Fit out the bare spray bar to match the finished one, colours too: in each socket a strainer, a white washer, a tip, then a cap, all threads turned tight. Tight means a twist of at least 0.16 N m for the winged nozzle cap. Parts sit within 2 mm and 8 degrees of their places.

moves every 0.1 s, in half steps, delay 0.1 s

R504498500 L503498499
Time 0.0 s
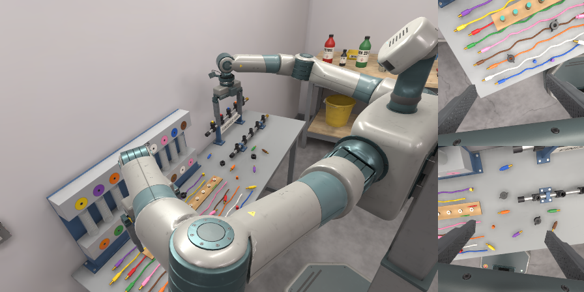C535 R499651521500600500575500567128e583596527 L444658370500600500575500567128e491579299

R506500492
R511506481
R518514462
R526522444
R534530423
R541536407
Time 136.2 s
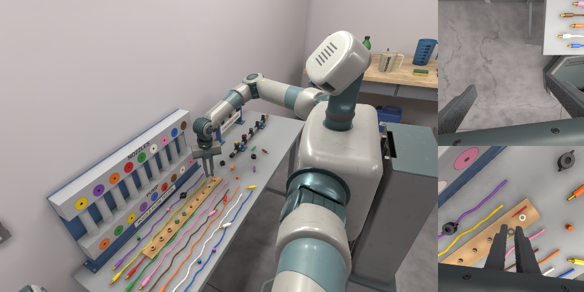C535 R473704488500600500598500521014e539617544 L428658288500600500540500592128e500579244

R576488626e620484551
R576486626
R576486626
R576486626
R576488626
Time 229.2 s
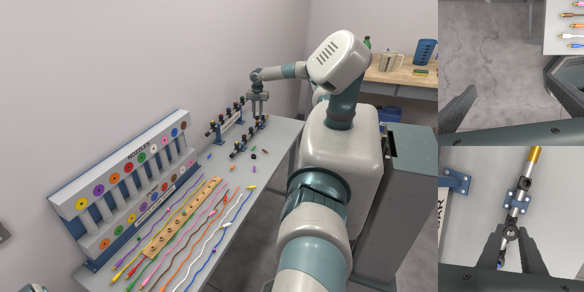C535 R542698604500600500593500463028e607611554 L428658288500600500540500592128e500579244

R501506498
R501514498
R501522498
R503524499
R503526499
R503526499
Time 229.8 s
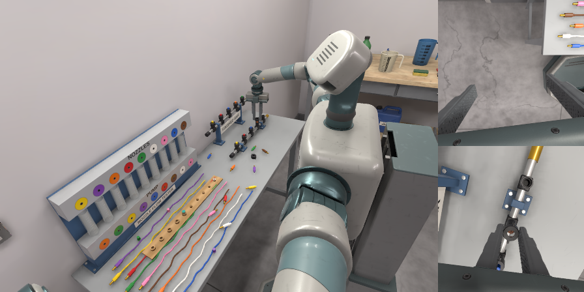C535 R542702604500600499593500463028e607612554 L428658288500600500540500592128e500579244

R500524500
R500518500
R500512500
hold
hold
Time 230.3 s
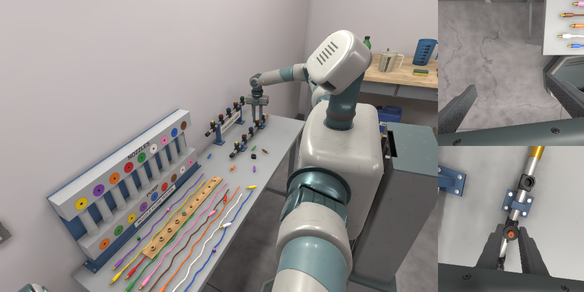C535 R542706604500600499593500463028e605612554 L428658288500600500540500592128e500579244

hold
hold
R503500499502526501500
R503500499502554501500
R503500499502590501500e499496502
R501502498500616500500
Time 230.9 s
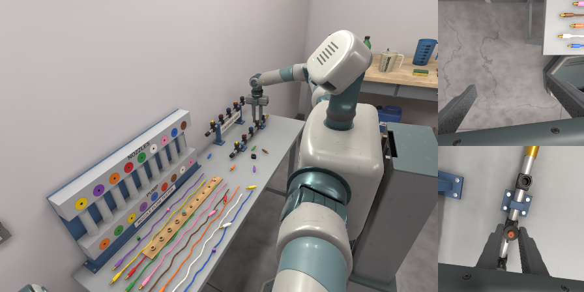C535 R542706604500600499589499454028e605612554 L428658288500600500540500592128e499579244

R501502498500632500500
R500502500500640500500
R500502500500644500500
R500502500500644500500
R500502500502644501500e497496501 Le497502503
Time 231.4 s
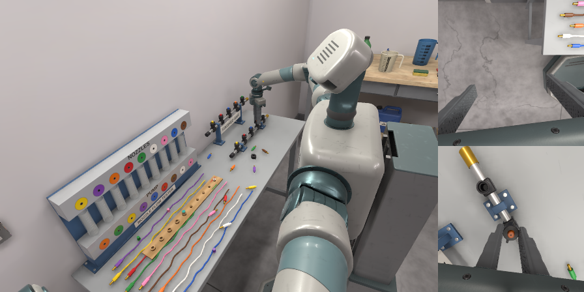C535 R542706604500600499525499403027e605612554 L428658288500600500540500592128e499579244

R501502498500644500500
R500502500500644500500
R500502500500644500500
R500502500500644500500
R502502501500646500500
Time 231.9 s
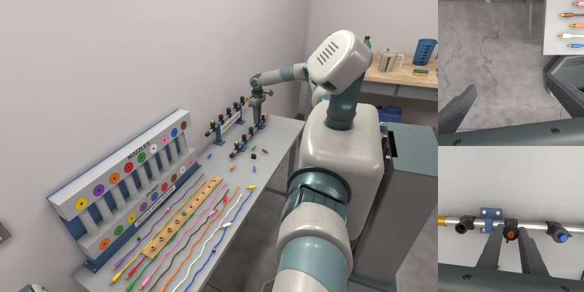C535 R542706604500600500434499425027e605612554 L428658288500600500540500592128e499579244

R502502501500646500500e497496503
R500502500500646500500 Le499510497
R500502500500644500500
R500502500500644500500
R500502500500644500500e495498502
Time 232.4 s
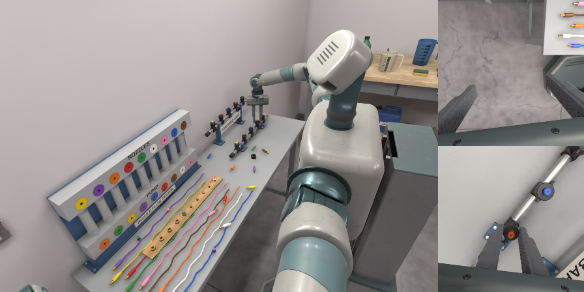C535 R542706604500600500401500512027e605612554 L428658288500600500540500592128e499580244

R500502500500644500500
R502502501500644500500
R502502501500644500500
R502502501500644500500
R502502501500642500500e493494501 Le497504501
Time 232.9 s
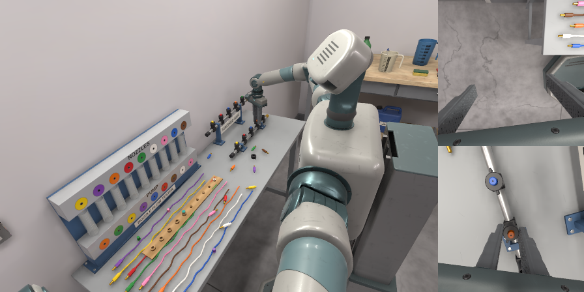C535 R542706604500600500454500589027e605611554 L428658288500600500540500592128e499580243

R500502500500628500500
R500502500500608500500
R500500500500572500500
hold
hold
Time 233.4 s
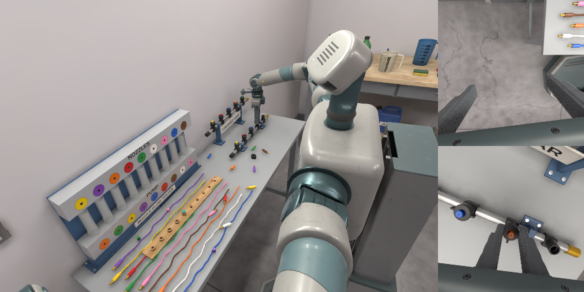C535 R542706604500600500535500594027e605611554 L428658288500600500540500592128e499580243

hold
hold
hold
R503500499500500500524
hold
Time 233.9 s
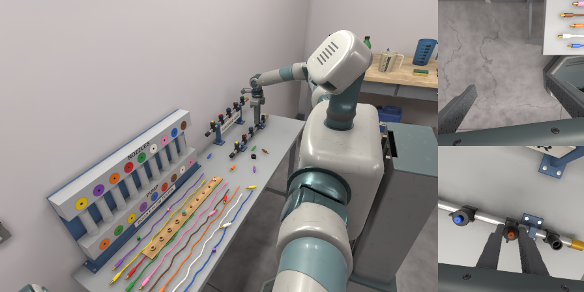C535 R542706604500600500539500592027e605611554 L428658288500600500540500592128e499580243

R503500499
hold
R501498498502496501500
R501498498502474501500
R501498498500444500500
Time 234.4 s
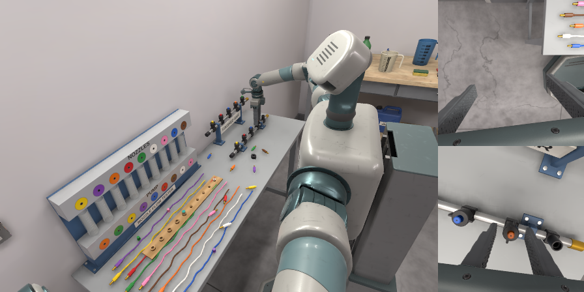C535 R541706604500600500536500593051e605611554 L428658288500600500540500592128e500580243

R503498499500408500500
R503498499500380500500
R503498499500362500500
R501498498500354500500
R501498498500352500500e497498503
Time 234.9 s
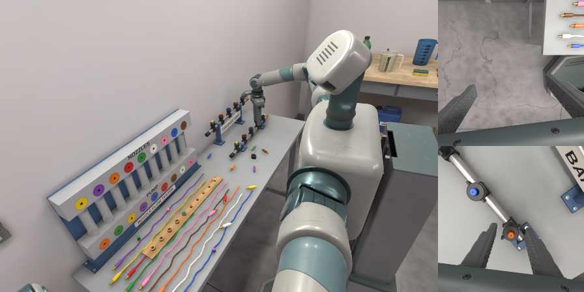C535 R542706604500600500471500596051e605611554 L428658288500600500540500592128e499580243

R500498500500350500500
R500498500500350500500
R501498498499350502500
R503498499499350502500
R503498499500350500500
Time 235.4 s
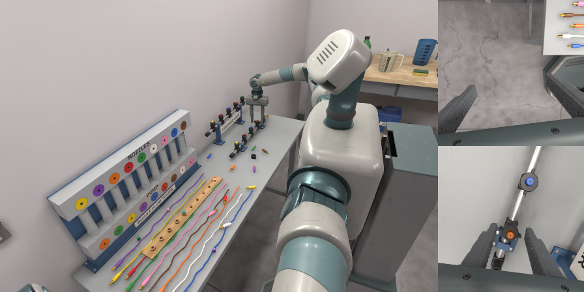C535 R541706604500600500403500526051e605612554 L428658288500600500540500592128e499580243

R503498499502350501500e497496501 Le497504501
R501498498500350500500
R501498498500350500500
R501496498500350500500
R503498499500350500500
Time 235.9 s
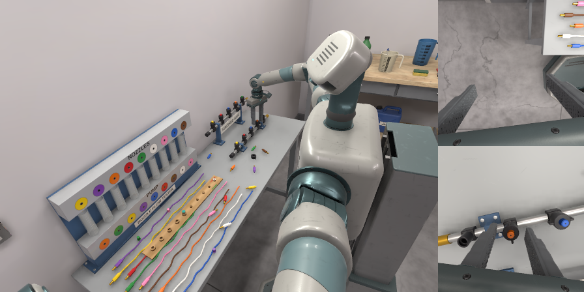C535 R541706604500600500427500432051e605611554 L428658288500600500540500592128e500580243

R503498499499350502500
R503498499499350502500
R503498499500350500500e497498503
R501498498500350500500
R501498498500350500500
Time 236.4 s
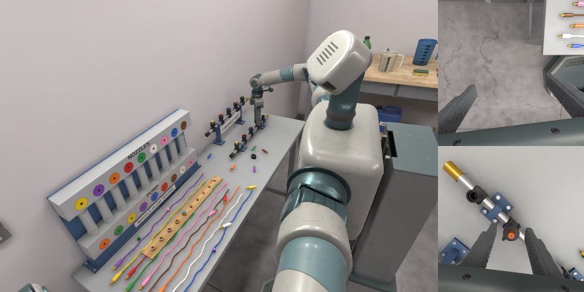C535 R542706604500600500529500404051e605612554 L428658288500600500540500592128e500580243

R501498498500350500500
R501498498500350500500
R503498499500350500500
R503498499500348500500e497498503
R503498499500348500500
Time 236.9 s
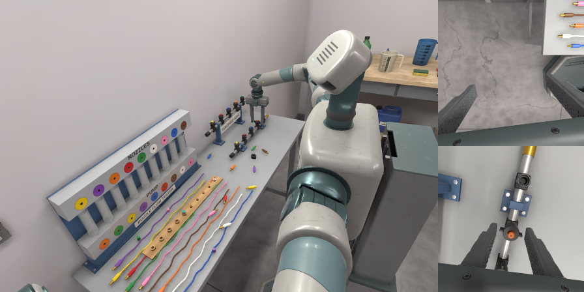C535 R541706604500600500593500464051e605612554 L428658288500600500540500592128e499580243

R501498498500352500500
R501498498500364500500
R501498498500380500500
R502498501500404500500
R503498499500430500500
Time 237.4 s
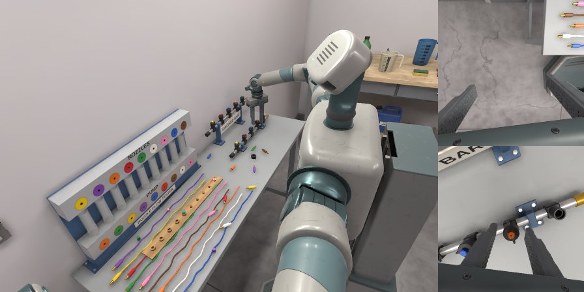C535 R541706604500600500581500559051e605613554 L428658288500600500540500592128e499580243

R503498499500456500500
hold
hold
R501498498500498500467
hold
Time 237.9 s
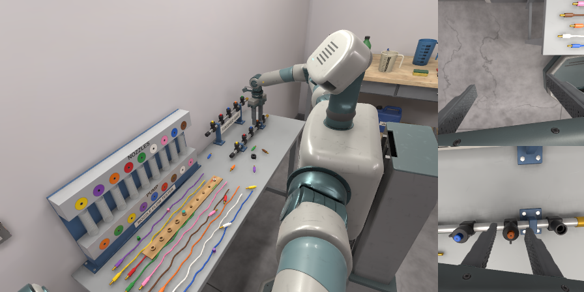C535 R542706604500600500568500573044e605613554 L428658288500600500540500592128e499580243

hold
hold
R503498499500504500500
R503498499500526500500
R503498499500554500500
R503498499500590500500e497494503
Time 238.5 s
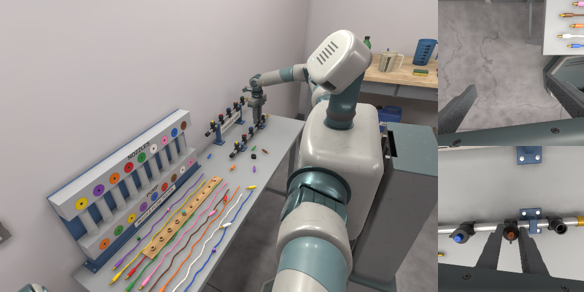C535 R542706604500600500571500571028e605613554 L428658288500600500540500592128e499580243

R501498498500616500500
R501498498500632500500
R501498498500640500500
R501498498500644500500
R501498498500644500500
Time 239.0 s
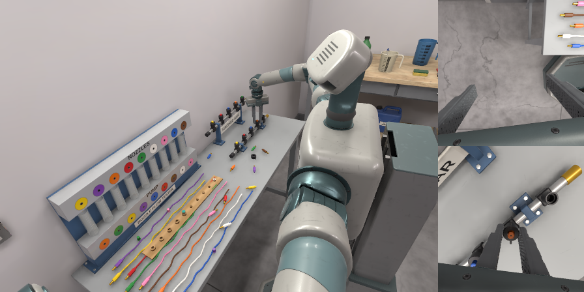C535 R542706604500600500600500496028e605612554 L428658288500600500540500592128e499580243

R501498498500644500500e496496500 Le497502501
R501498498500644500500
R501498498500646500500
R501498498500646500500
R501498498500646500500
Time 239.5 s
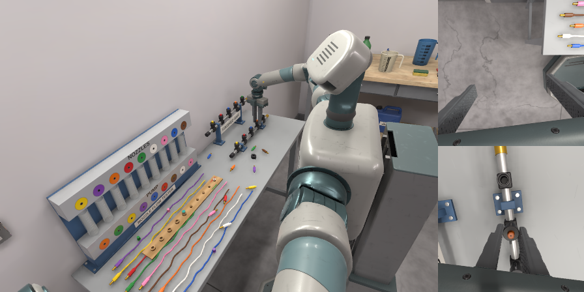C535 R542706604500600500560500420028e605612554 L428658288500600500540500592128e499580244

R501498498500646500500
R501498498498646499500e492496503
R501498498498644499500
R501498498498644499500
R500498500500644500500
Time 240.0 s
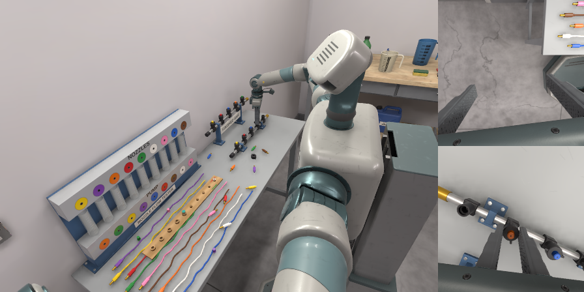C535 R542706604500600500458500409028e605612554 L428658288500600500540500592128e499579244

R500498500499646502500
R500498500500646500500
R500498500500646500500e497496501
R500498500500646500500
R500498500502644501500
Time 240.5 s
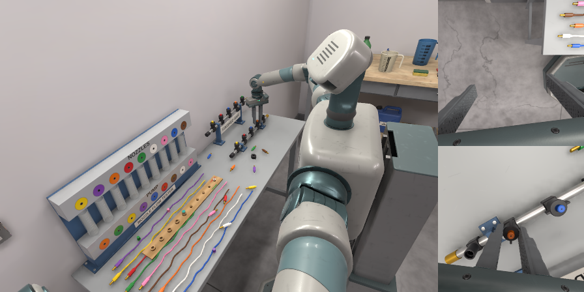C535 R542707604500600500401500484028e605612554 L428658288500600500540500592128e499579244

R500498500502642501500
R500498500502632501500
R502498501500618500500e497496503
R501498498500592500500
R501498498500568500500
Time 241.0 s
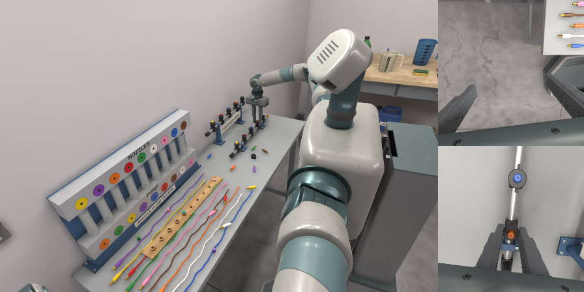C535 R542707604500600500425500566028e605612554 L428658288500600500540500592128e499579244

R501498498500544500500
hold
hold
hold
hold
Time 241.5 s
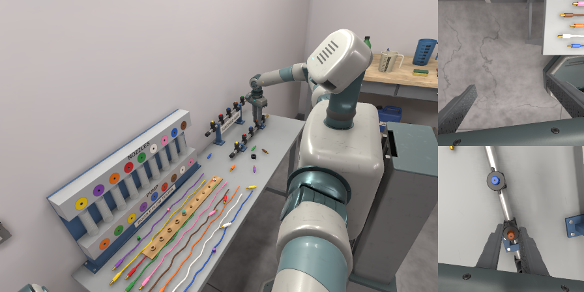C535 R542707604500600500443500582028e605611554 L428658288500600500540500592128e499579244

hold
R500498500500502500510
hold
hold
hold
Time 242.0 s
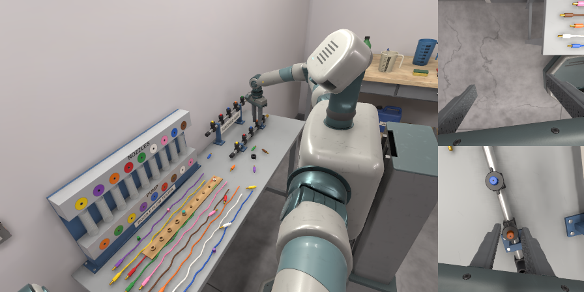C535 R541707604500600500443500582038e605611554 L428658288500600500540500592128e499579244

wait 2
R503484499
R503470499
R502458496
R498452490
R485454471502498501500
